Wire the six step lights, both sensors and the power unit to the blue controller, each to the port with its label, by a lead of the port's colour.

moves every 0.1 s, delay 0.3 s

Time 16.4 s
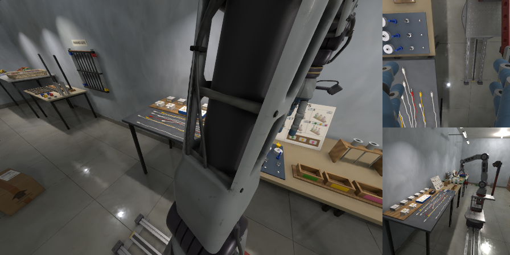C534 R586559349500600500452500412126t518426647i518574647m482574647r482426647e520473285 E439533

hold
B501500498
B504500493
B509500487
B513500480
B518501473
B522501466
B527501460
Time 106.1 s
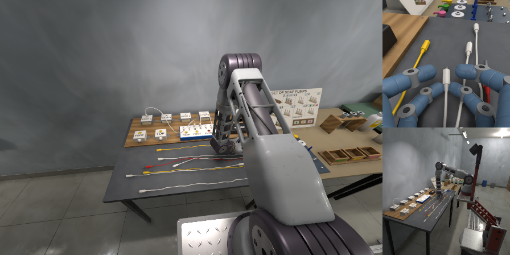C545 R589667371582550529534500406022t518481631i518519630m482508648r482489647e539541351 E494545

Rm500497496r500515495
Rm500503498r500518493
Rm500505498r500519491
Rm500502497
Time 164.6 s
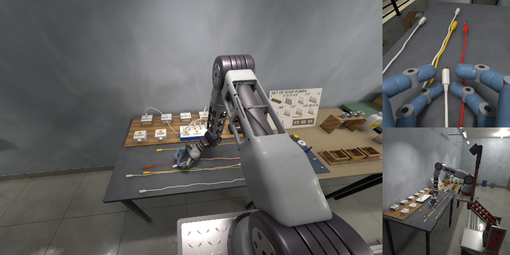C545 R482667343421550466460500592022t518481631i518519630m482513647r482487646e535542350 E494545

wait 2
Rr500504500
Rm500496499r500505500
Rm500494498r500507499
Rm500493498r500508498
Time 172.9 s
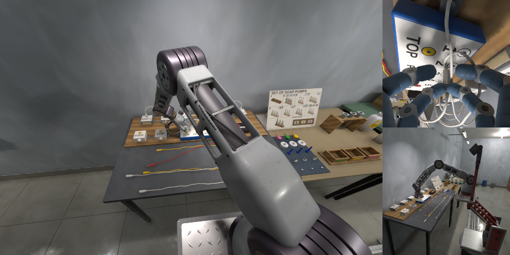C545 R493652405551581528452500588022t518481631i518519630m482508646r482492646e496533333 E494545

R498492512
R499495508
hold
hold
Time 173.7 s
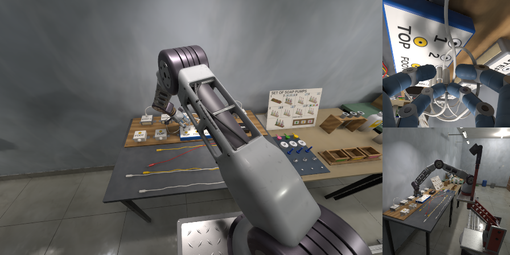C545 R493649409551581528452500588022t518481631i518519630m482508646r482492646e497533334 E494545

R502503495
R504506492
R502508495
R500509501501500501500
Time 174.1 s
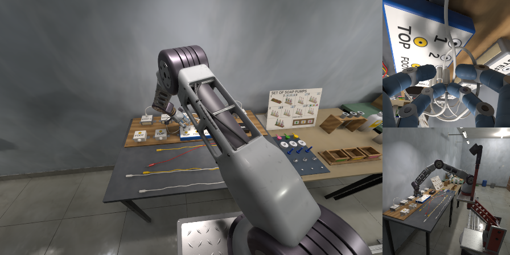C545 R493649409551581528452500588022t518481631i518519630m482508646r482492646e497533334 E494545

R497506506
R495502511500500500500
R494500514
R494500514
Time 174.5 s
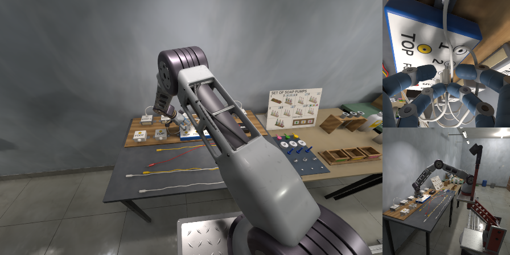C545 R493653408551581528452499588023t518481631i518519630m482508646r482492646e497535334 E494545

R495500512
R496498509
R500495500
R504493490
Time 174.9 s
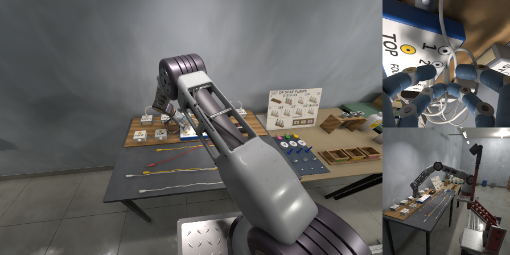C545 R490652414551581528453499588023t518481631i518519630m482508646r482491646e496540336 E494545

R506492486
R506493487
R504496491
hold
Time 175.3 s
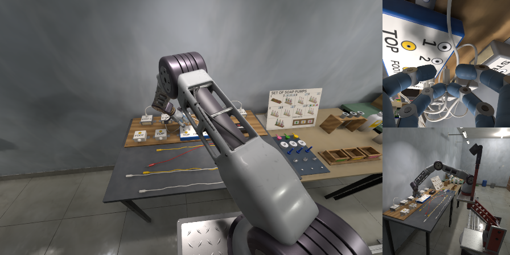C545 R492650411551581529452499588023t518481631i518519630m482508646r482492646e497535335 E494545

R500500500
hold
hold
R500504500499500501500
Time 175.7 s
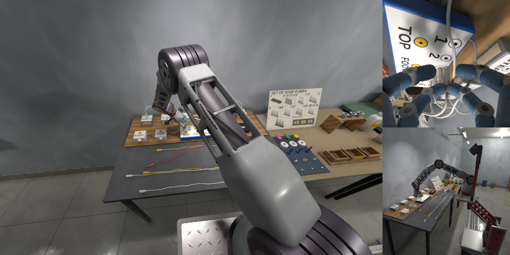C545 R492649409551581528452499588023t518481631i518519630m482508646r482492646e497533334 E494545

R500507500498500502500
R500508500
R500507500499500501500
R500506500
R500505500
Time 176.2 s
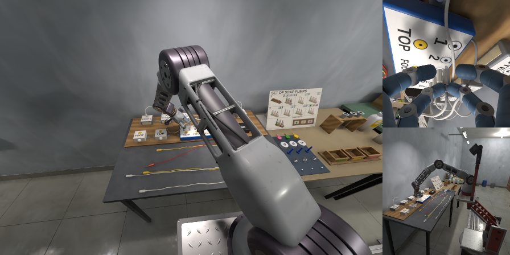C545 R492651409550583527452500588023t518481631i518519630m482508646r482492646e498534334 E494545

R500505500
R500507500
R500508500
R500510500
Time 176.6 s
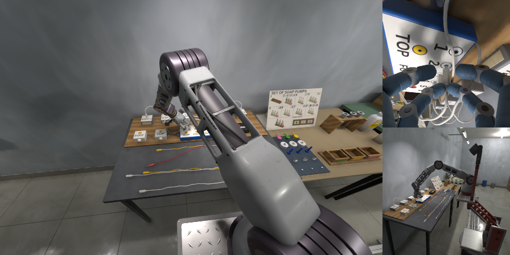C545 R492653409549583526452500588023t518481631i518519630m482508646r482492645e497536335 E494545

R501511500
R501513500
R501512500m500488495
R501515499
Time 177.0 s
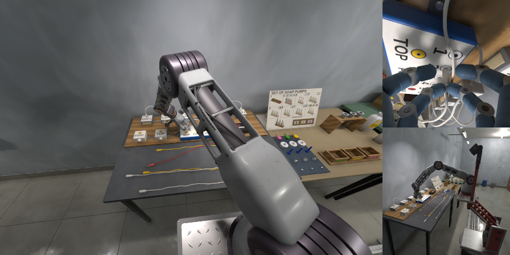C545 R492655409549583527452500588023t518481631i518519630m482508645r482491645e497537336 E494545

hold
R501513499
R501505499
R501498499
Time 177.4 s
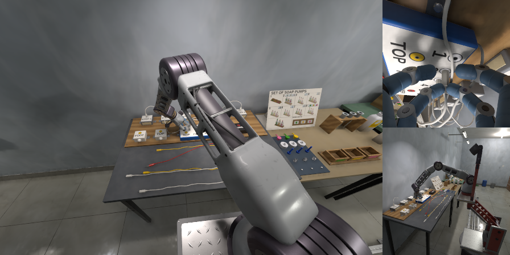C545 R492656410550582528452500588023t518481631i518519630m482507644r482490644e496538336 E494545

R501497499
R501498500
Rm500487494
hold
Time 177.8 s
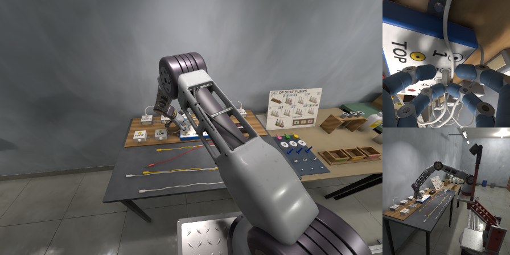C545 R492655409550583527452500588023t518481631i518519630m482508645r482491645e497537335 E494545

Rr500513494
Rm500506500r500494500
Rm500511499r500489499
hold
Rm500508500r500493500
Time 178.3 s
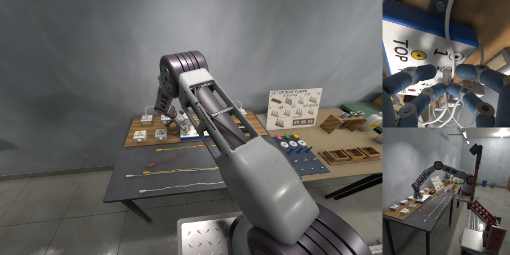C545 R493655409549583526452500588022t518481631i518519630m482508646r482492645e497537335 E494545

Rm500500502r500501502
Rm500496502r500504502
Rr500505501
Rm500496500
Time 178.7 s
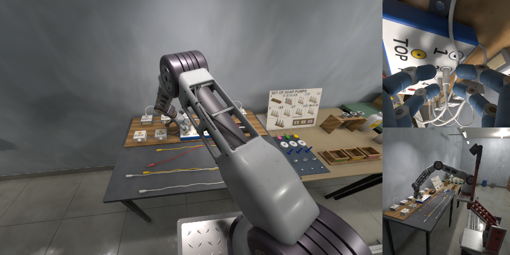C545 R493655409549583526452500588023t518481631i518519630m482518645r482482644e497536335 E494545

Rm500498500r500502500
hold
hold
hold
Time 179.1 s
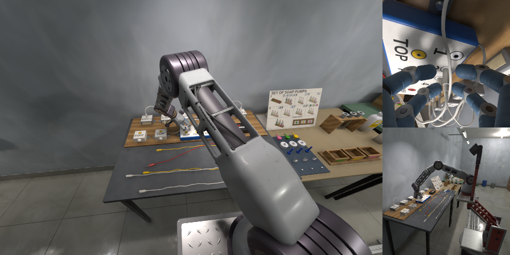C545 R493655409549583526452500588022t518481631i518519630m482514646r482486646e497537335 E494545

hold
R495491498
R490481495
R486471493
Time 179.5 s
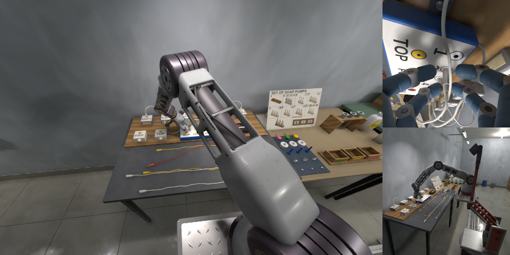C545 R493655409549583526452500588022t518481631i518519630m482513646r482487646e497537335 E494545

R485466493
R488467494
R491473495498501501500
R487481495494501505500
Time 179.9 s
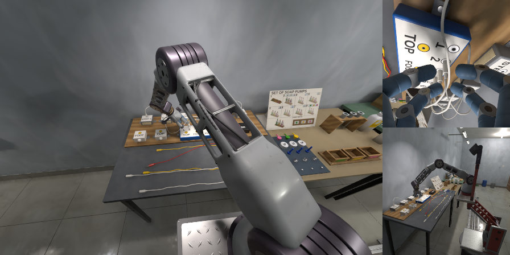C545 R487643407549583527452500588022t518481631i518519630m482513646r482487646e496529331 E494545

R479487495491500509500
R474496496489499512500
R471502497488498514500
R470504497489497515500
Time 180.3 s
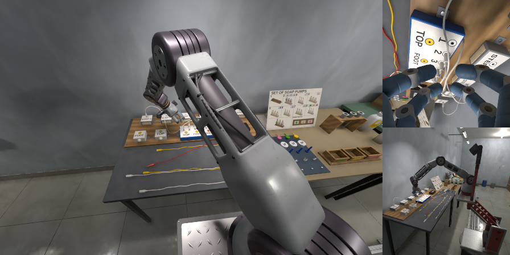C545 R480634404543588520452503588022t518481631i518519630m482513646r482487646e497524328 E494545

R470504496490497515500
R473506492489497515500
R477508487488496515500
R481510483488496515500
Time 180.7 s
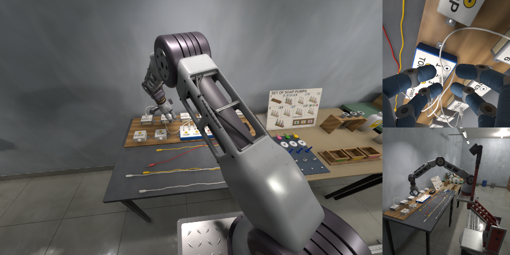C545 R467636402523597506448507585022t518481631i518519630m482513646r482487646e497527330 E494545

R484511479488497514500
R486512476488497514500
R487512474488497514500
R490512472487498514500
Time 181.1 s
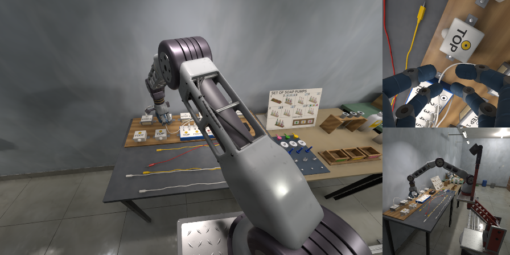C545 R457640394502599489442510580022t518481631i518519630m482513646r482487646e499529332 E494545

R491511470487499515500
R493511469488500515500
R494511468488501515500
R495509467488502515500
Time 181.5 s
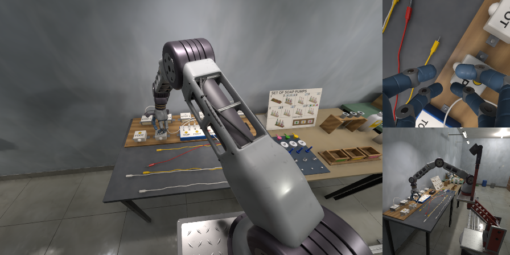C545 R452645382482594471436512576022t518481631i518519630m482513646r482487646e501530334 E494545

R497508467489503515500
R498507467490505515500
R499506468491506515500
R500504470492508515500
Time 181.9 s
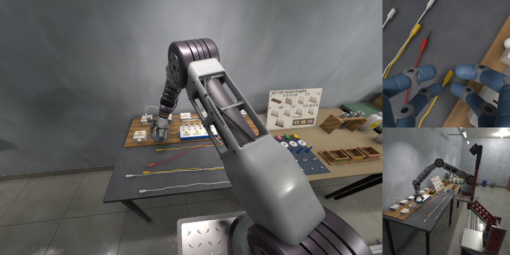C545 R449648367461581457436510576022t518481631i518519630m482513646r482487646e504530336 E494545

R501504473493510515500
R502503476495511514500
R504504479496512513500
R506508482498514511500
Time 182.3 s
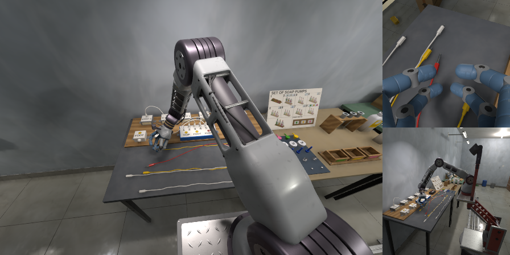C545 R448650354440565454444506582022t518481631i518519630m482513646r482487646e508529338 E494545

R507514486499514509500
R506518491500510506500
R504521496500506502500
R502513498
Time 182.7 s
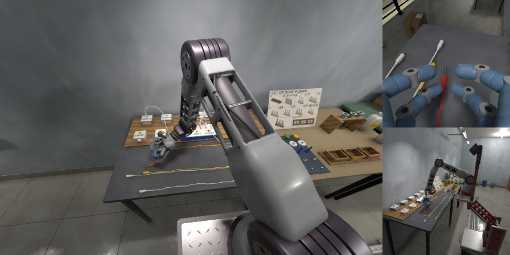C545 R450653346422552466460501592022t518481631i518519630m482513646r482487646e512531340 E494545

R501505500
R500500500
R500500500500500500500
R499500500
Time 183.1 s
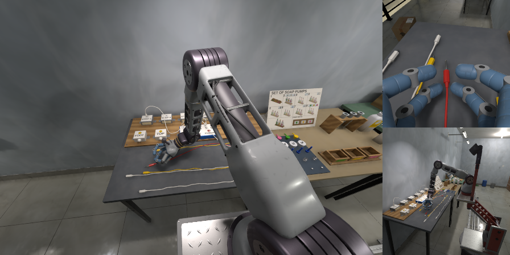C545 R451659345419550470465500594022t518481631i518519630m482513646r482487646e512536342 E494545

R495505499
R492509497500499501500
R491512497
R493513498
R495512498500499500500
